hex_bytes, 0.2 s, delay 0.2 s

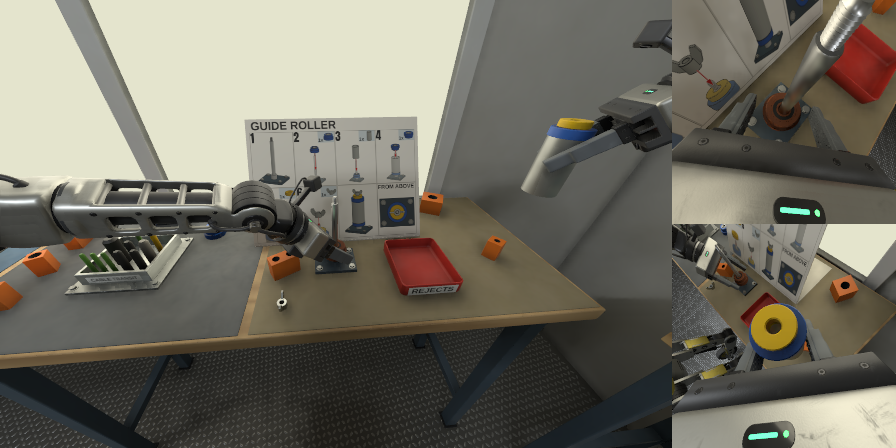R 345 113 356, -61 71 35, 50 0 87, 50. L -3 313 373, 57 71 41, 58 1 -82, 74. Base. Head 0 34. Camera 1159, 0 56 83, 100 0 0

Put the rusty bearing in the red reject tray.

800800800800800800A477F97FB7FF7F57FE809B12800800800800800
